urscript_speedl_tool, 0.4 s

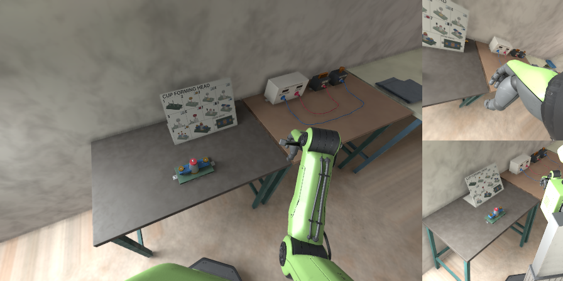R 291 557 388, 0 100 0, 29 0 96, 40, tips 15 19 124, 23 74 125, 6 74 125, -10 40 66. Base. Camera 867, 0 78 62, 100 0 0

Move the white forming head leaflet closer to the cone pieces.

speedl(in_tool([0.003, 0.001, -0.001, 0.00, 0.01, -0.03]), a=5)
rq_move(149)
set_thumb([0.000, 0.000, 0.000])
set_index([0.000, 0.000, 0.000])
set_middle([0.000, 0.000, 0.000])
set_ring([0.000, 0.000, 0.000])
set_base([0.059, 0.001, 0.095])
